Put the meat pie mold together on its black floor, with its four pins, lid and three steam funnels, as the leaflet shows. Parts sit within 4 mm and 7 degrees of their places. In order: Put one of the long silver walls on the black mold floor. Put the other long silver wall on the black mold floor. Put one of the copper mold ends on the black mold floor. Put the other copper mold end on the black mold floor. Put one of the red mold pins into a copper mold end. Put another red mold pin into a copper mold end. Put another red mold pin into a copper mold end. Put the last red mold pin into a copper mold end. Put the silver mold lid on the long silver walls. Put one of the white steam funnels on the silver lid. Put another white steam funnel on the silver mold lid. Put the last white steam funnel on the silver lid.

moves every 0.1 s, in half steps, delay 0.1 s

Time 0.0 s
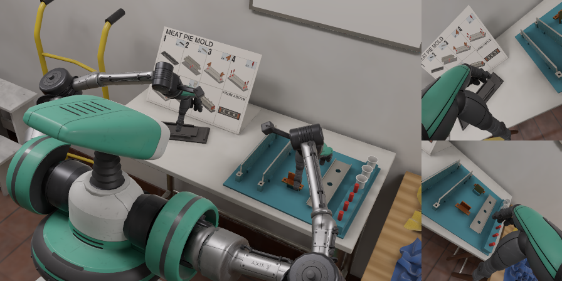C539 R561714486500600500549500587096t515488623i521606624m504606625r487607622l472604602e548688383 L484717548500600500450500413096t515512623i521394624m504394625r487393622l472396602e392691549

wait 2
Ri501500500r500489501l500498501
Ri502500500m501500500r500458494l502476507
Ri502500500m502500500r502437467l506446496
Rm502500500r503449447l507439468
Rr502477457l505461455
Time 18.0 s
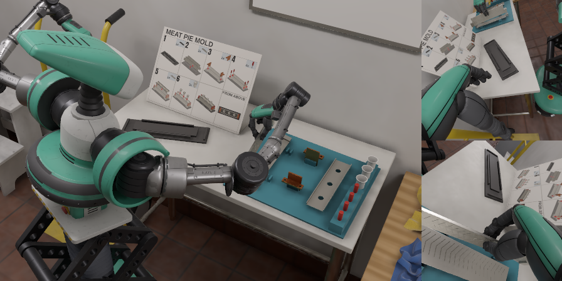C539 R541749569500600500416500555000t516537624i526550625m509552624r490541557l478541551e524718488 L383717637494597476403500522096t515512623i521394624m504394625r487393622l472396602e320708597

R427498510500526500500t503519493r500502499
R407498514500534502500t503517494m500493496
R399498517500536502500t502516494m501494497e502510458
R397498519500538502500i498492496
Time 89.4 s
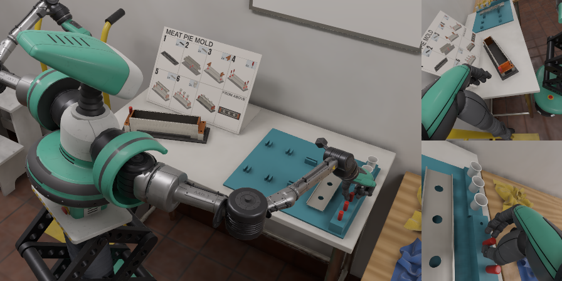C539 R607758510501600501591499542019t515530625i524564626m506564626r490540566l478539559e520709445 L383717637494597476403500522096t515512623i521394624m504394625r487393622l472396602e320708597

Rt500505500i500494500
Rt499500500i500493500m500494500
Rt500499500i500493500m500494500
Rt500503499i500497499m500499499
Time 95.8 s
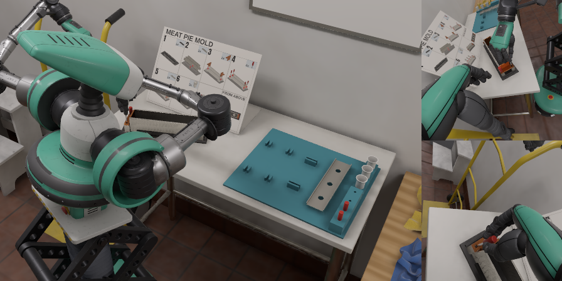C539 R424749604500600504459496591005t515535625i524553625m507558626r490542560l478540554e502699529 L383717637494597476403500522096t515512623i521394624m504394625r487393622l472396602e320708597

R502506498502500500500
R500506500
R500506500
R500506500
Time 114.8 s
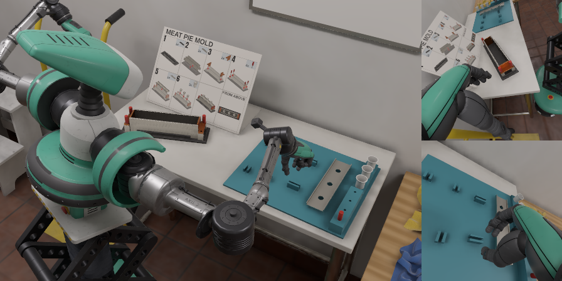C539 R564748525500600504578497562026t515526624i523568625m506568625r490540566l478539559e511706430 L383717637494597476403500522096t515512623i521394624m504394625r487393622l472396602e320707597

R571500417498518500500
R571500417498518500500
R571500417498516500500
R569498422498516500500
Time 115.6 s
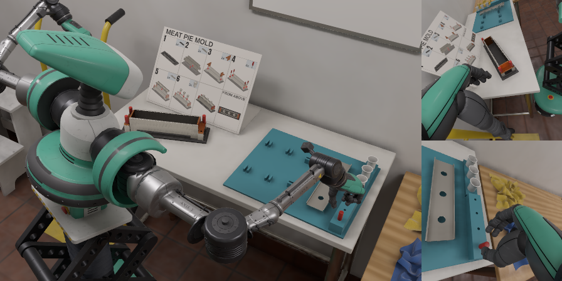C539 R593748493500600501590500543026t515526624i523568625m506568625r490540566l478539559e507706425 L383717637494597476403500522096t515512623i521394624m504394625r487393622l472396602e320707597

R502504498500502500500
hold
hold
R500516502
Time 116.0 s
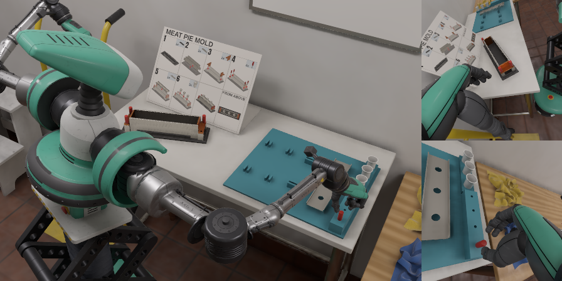C539 R595750491500600501591499541026t515526624i523568625m506568625r490540566l478539559e507706426 L383717637494597476403500522096t515512623i521394624m504394625r487393622l472396602e320707597

R500532504498498498500
R500538502
R500534502500500500500
R500520500
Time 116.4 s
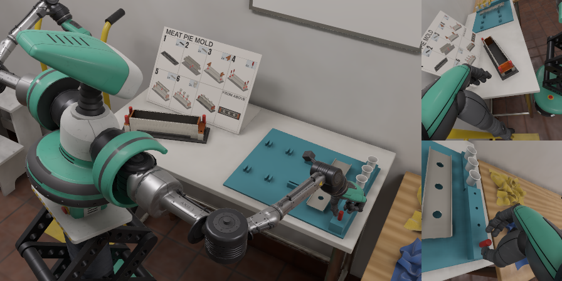C539 R595756491501600500591499542026t515526624i523568625m506568625r490540566l478539559e507707426 L383717637494597476403500522096t515512623i521394624m504394625r487393622l472396602e320707597

hold
hold
Rt500502500i500498500m500497500
Rt500505500i500496500m500495500
Rm500495500
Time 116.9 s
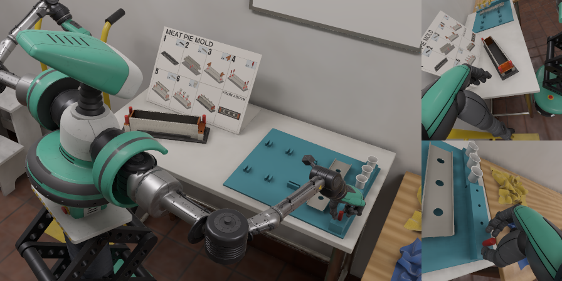C539 R595758491501600501591499542026t515526624i523568625m506568625r490540566l478539559e508707426 L383717637494597476403500522096t515512623i521394624m504394625r487393622l472396602e320707597

Rt500504500i500496500m500495500
Rt500504500i500496500m500495500
Rt500504500i500496500m500495500
Rt500504500i500495500m500495500
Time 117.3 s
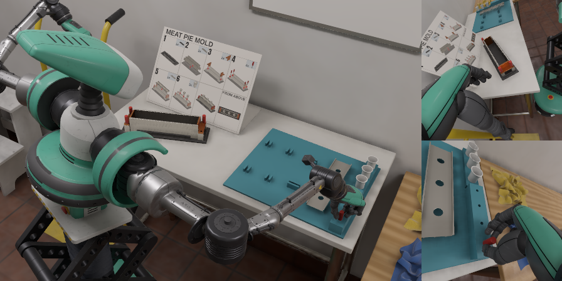C539 R595758491501600501591499542014t515532624i523562625m506560625r490540566l478539559e508707426 L383717637494597476403500522096t515512623i521394624m504394625r487393622l472396602e320707597

Rt500504500i500495500m500495500
Rt500499500i500495500m500500499
Ri500495500
Ri500495500
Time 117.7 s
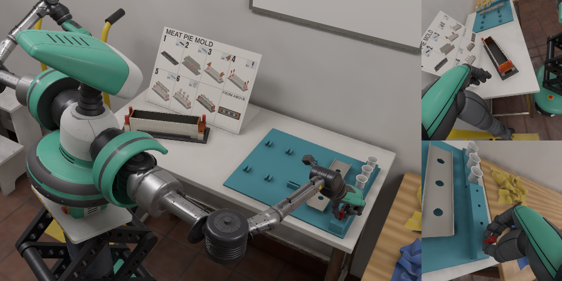C539 R595758491501600501591499542008t515534625i523557625m506557626r490540566l478539559e508707426 L383717637494597476403500522096t515512623i521394624m504394625r487393622l472396602e320707597

Rt500503499i500499500m500499500
Rt500507498i500499499m500497499r500500498l501500499
Rr500500497l501500497
Rt500505499
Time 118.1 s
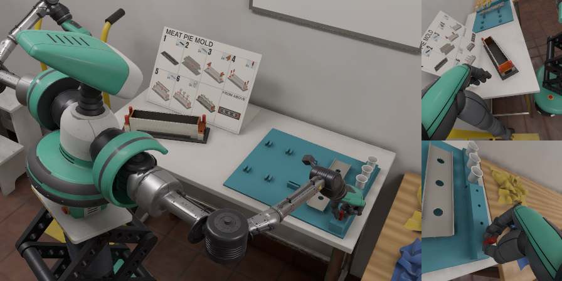C539 R595758491501600501591499542007t515534624i524554625m506558625r490540566l479539559e508707426 L383717637494597476403500522096t515512623i521394624m504394625r487393622l472396602e320707597

R500492500r500500497
R500482500r500501498l500501498
R500464500
R498448502
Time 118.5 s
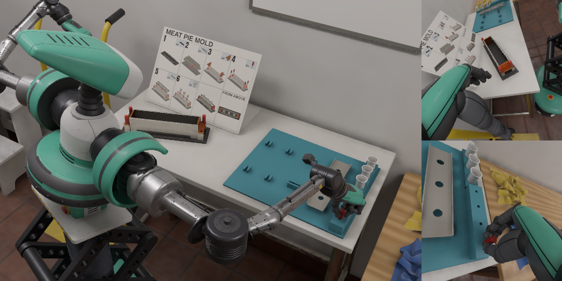C539 R595757491501600501591499542006t515535624i524554625m506558625r490540562l479540556e508707426 L383717637494597476403500522096t515512623i521394624m504394625r487393622l472396602e320707597

R491432507500498500500
R481426516
R467442533500496500500
R450462553500492502500
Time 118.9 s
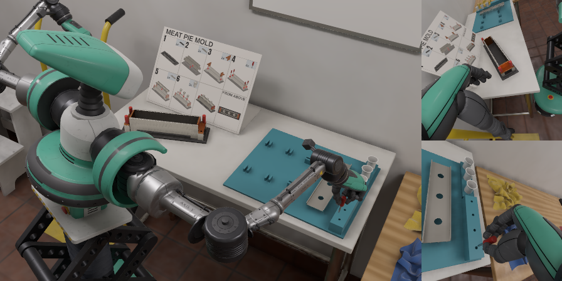C539 R593743493501600501591499542006t515535624i524554625m506558625r490541561l479540555e508705426 L383717637494597476403500522096t515512623i521394624m504394625r487393622l472396602e320707597

R436484566500490502500
R426494575500490500500m500497499r500501499
R422500577500490500500t500505499m500496499l500500499
R422500575500490502500r500501498
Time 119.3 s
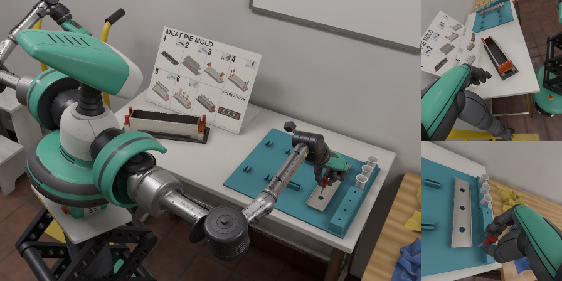C539 R580738506501600501588499548006t515535624i524554625m506558625r490541561l479540555e508705426 L383717637494597476403500522096t515512623i521394624m504394625r487393622l472396602e320707597

R424500575500490502500i499498499l500500499
R424500577500490502500m500496498
R424500577500490502500e525494534
R424500577500490500500e525492536
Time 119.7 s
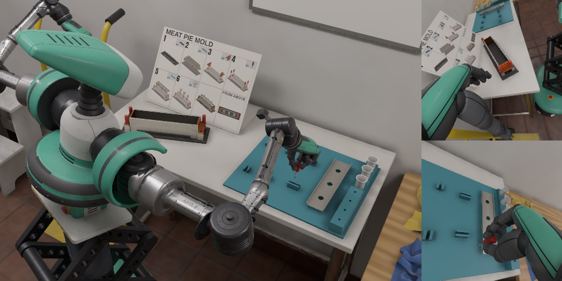C539 R563738523500600501584499555006t515535624i523553625m506557626r490542560l478540554e512706431 L383717637494597476403500522096t515512623i521394624m504394625r487393622l472396602e320707597

R422498577500490500500
R422500577500490502500t500506498i500499500
R424500577500488502500
R424500577500488500500
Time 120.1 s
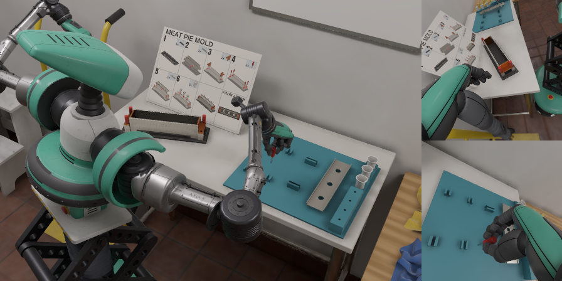C539 R546738540500600501580500561006t515535624i523553625m506557625r490542559l478540554e518705440 L383717637494597476403500522096t515512623i521394624m504394625r487393622l472396602e320707597

R422500577500490500500e528496568
R422500577500490502500e525492576
R422500577502490502500e520492585
R422500577502490500500e516494587
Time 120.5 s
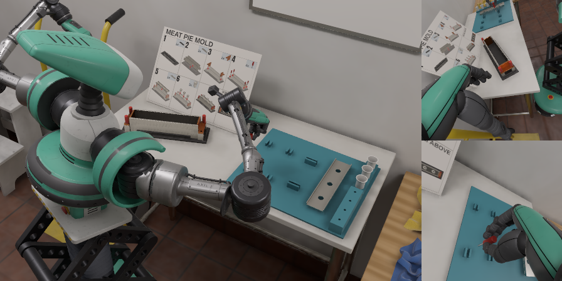C539 R529739556499600501574500567006t515535624i524553625m507557625r490542559l478540554e524704456 L383717637494597476403500522096t515512623i521394624m504394625r487393622l472396602e320707597

R422500577500490500500e510492593
R422500577500490500500
R422500577502488500500
R422500575502488500500
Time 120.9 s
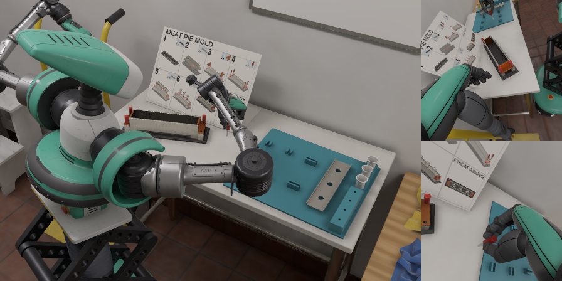C539 R512739573499600501569500572006t515535624i524553625m507557625r490542559l478540554e526702476 L383717637494597476403500522096t515512623i521394624m504394625r487393622l472396602e320707597

R424500575500490502500e484492594
R430504570500492502500e479492586
R446520553502492500500e483502560
R467534531
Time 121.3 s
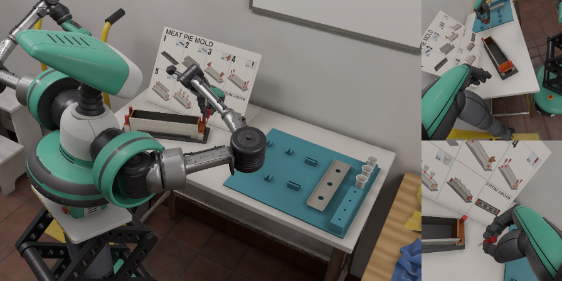C539 R496739590498600500563501577006t515535624i524553625m507557625r490542559l478540554e523701496 L383717637494597476403500522096t515512623i521394624m504394625r487393622l472396602e320707597

R487542511
R498540502
R500526500
R500508500
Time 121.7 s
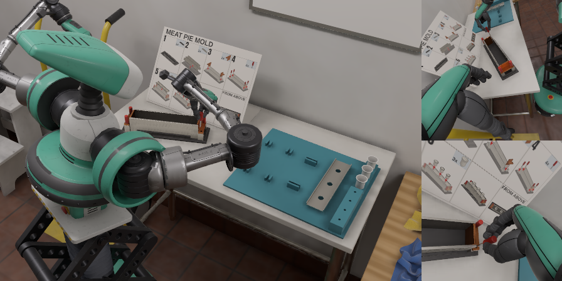C539 R491748594498600501562500579006t515535624i524553625m507557625r490542559l478540554e522705500 L383717637494597476403500522096t515512623i521394624m504394625r487393622l472396602e320707597

hold
hold
R500502498500500496500
R502504496501500494500
